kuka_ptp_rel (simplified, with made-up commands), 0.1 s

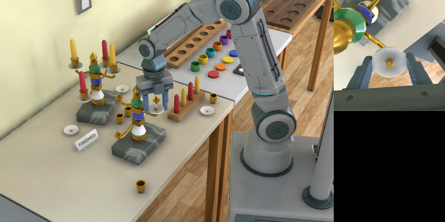R joints -8 15 -32 123 13 49 30, 421 -122 198, -4 6 -100, -89 -46 0, 52. Torso joints 592. Base. Camera 233 1153 1153, 9 -79 -60, -99 -11 -1

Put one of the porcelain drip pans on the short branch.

GRIP(68.1)
